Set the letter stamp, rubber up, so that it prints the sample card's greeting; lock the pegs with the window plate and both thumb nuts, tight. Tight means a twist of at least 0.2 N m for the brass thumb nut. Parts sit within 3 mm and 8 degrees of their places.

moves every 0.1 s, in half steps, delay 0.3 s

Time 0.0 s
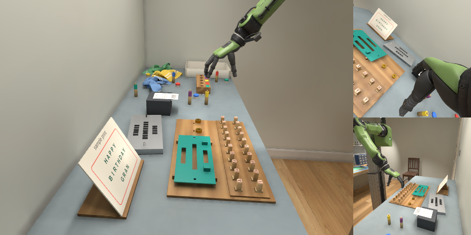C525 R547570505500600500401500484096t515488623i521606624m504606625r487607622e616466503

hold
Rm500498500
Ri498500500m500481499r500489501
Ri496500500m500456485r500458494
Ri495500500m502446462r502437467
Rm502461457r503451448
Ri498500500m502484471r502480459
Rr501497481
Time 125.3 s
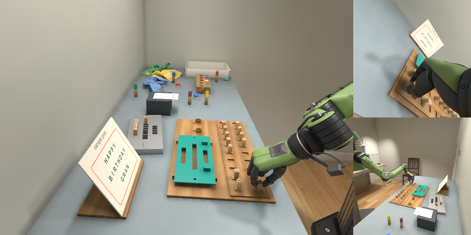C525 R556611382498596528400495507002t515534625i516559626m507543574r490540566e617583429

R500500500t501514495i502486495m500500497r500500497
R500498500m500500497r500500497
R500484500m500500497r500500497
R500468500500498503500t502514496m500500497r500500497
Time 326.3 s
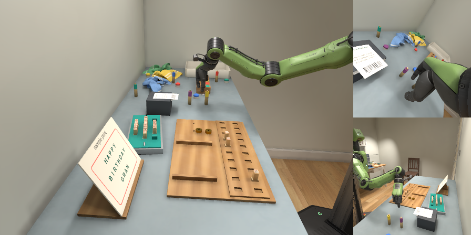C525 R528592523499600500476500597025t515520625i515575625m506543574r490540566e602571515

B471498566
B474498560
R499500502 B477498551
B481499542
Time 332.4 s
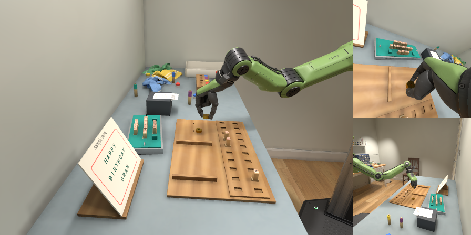C525 R526593452507600496421508560011t515529624i515564625m506544563r490543556e603568474

R487498442499468502500
R488498440499468502500
R489498439499468502500
R489500439499470504500
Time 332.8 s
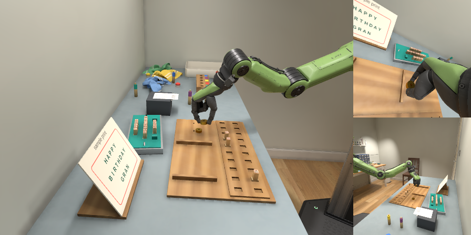C525 R523593440509600496409510541011t515529624i515564625m506545563r490543556e603566466

R492500438501470506500
R493498437501468506500
R493498437500468507500
R494498435501470508500
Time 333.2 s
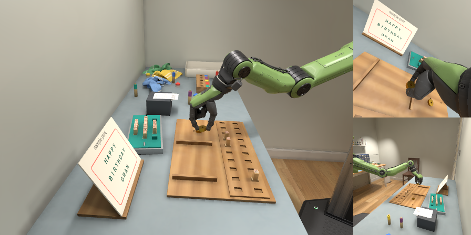C525 R520593427508600498402509518011t515529624i515564625m506545563r490543556e603563459

R496500434501470508500
R496498439501472508500
R499498462501482506500
hold
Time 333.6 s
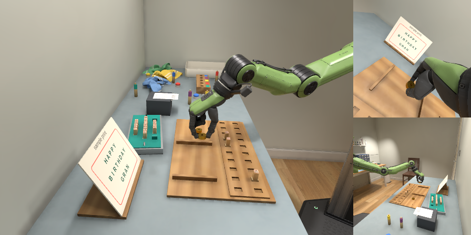C525 R519593414504600500400504495011t515529624i515564625m506545563r490543556e604559452

R500500497
R498500499499500502500
hold
hold
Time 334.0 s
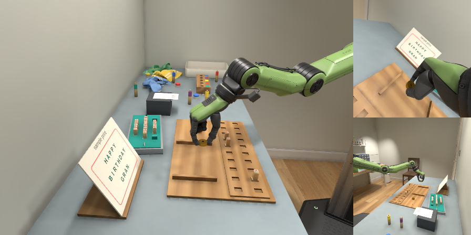C525 R518593406500600501402500482011t515529624i515564625m506545563r490543556e605557447

B501500499
B507500494
B520500483
B534499471
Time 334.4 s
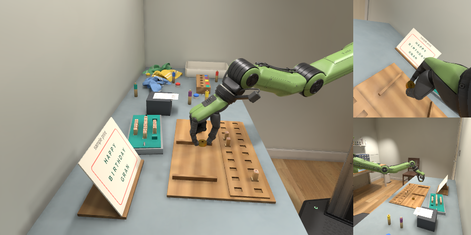C525 R518593406499600501402500482011t515529624i515564625m506545563r490543556e605557447

R494506498t502515496 B547498461
R496504499 B555498455
R499500502 B561498451
B561497449
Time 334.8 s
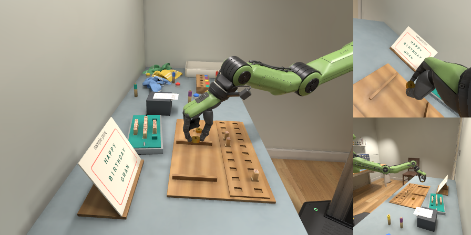C525 R511592411499600501401499487011t515529624i515564625m506545563r490543556e600557447

B560497448
B553498455
B543499465
R504496501500500500500 B530499474
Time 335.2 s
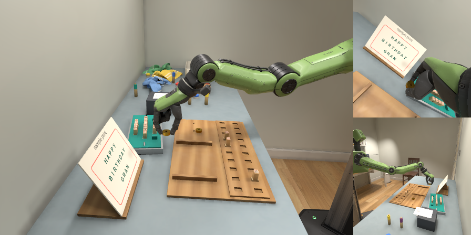C525 R489593423499600501400499501010t516529624i515564625m506545563r490543556e582557447

R506494499 B516500486
R506494499
hold
hold
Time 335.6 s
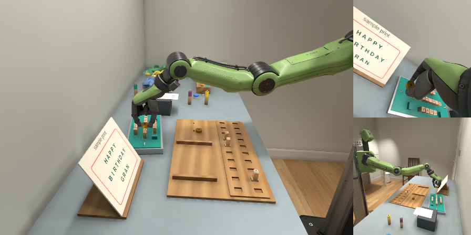C525 R472594435500600501401500512010t516529624i515564625m506545563r490543556e568557449

hold
hold
hold
hold
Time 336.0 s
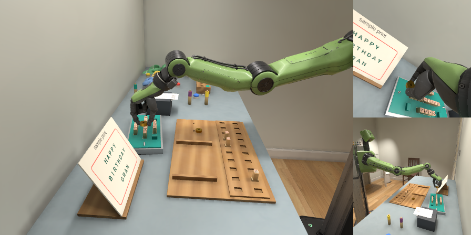C525 R472593436500600501401500513010t516529624i515564625m506545563r490543556e567557449

hold
hold
hold
hold
